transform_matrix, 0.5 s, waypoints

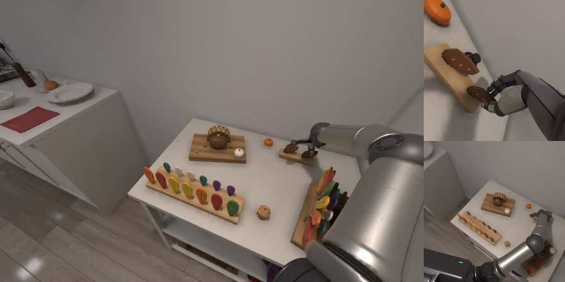R 407 -653 922, -19 -18 -97, 68 -73 0, 18, tips 13 24 105, 20 55 105, 5 55 105, -9 34 56. Base. Head -24 43. Camera 126 -38 1458, 67 -30 -68, -41 -91 0
matrix: 0.706 0.682 -0.192 0.407 0.659 -0.731 -0.178 -0.653 -0.261 -0.001 -0.965 0.922; gripper: 0.018; thumb: 0.013 0.024 0.105; index: 0.020 0.055 0.105; middle: 0.005 0.055 0.105; ring: -0.009 0.034 0.056
base: 0.000 0.000 0.000
head: -0.427 0.746

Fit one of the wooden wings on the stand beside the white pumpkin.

matrix: 0.707 0.681 -0.190 0.407 0.658 -0.732 -0.177 -0.653 -0.260 0.000 -0.966 0.916; gripper: 0.008; thumb: 0.013 0.030 0.105; index: 0.020 0.051 0.105; middle: 0.005 0.050 0.105; ring: -0.009 0.034 0.055
